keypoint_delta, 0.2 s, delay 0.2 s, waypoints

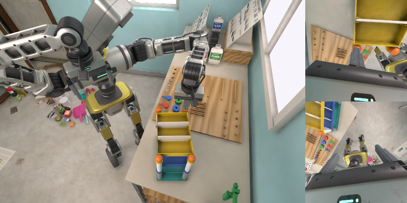R -218 429 404, 0 100 0, -85 0 -53, 110. L 125 615 451, 0 100 -1, -98 0 18, 0. Base. Camera 929, -3 78 62, 100 4 0

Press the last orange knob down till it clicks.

R502501498500499501500499501 L503525497499500500499500500 B499500500
